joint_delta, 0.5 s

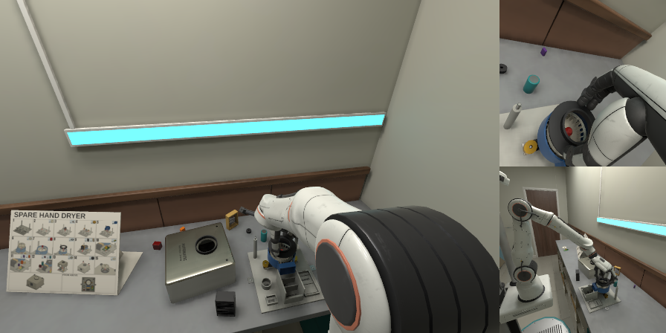R joints 5 2 127 -61 38 71, 559 -126 140, -1 -3 -100, 68 -73 2, 82, tips 22 18 177, 34 118 178, 9 123 178, -14 61 80, -31 59 72. Torso joints 541. Base. Camera 30 134 776, 86 -21 -47, -24 -97 0

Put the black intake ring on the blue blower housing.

R505507505510487506485t500505500i499497500m500498500r500500500l501499500 B500500500
